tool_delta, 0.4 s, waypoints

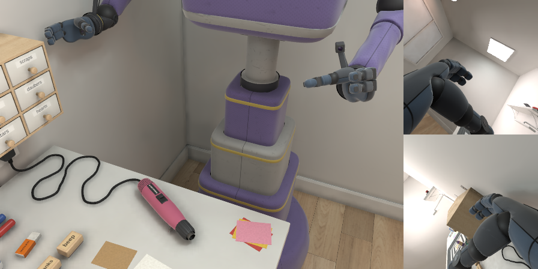R -343 331 893, 28 -8 -96, -95 12 -28, 83, tips 17 -11 104, 26 92 107, 7 92 107. L 224 293 546, -88 -11 -46, -46 43 78, 83, tips 17 11 104, 26 -92 107, 7 -92 107. Camera 666, 0 59 81, 100 1 0

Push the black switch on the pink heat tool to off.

R495500499 L496502499
